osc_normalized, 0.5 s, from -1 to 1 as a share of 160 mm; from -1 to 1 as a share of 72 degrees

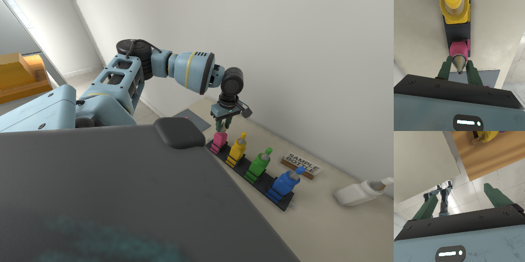R 352 -363 250, 0 -1 -100, 0 -100 1, 110. L 442 355 154, -1 1 -100, -99 11 1, 34. Base. Head 58 47. Camera 133 68 558, 36 59 -73, 85 -52 0

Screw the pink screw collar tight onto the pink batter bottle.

[0.000, 0.000, 0.000, 0.000, 0.000, 0.000, -1.00, -0.023, 0.030, 0.157, 0.000, 0.000, 0.012, 0.31, 0.000, 0.000, 0.000, 0.000, 0.000]
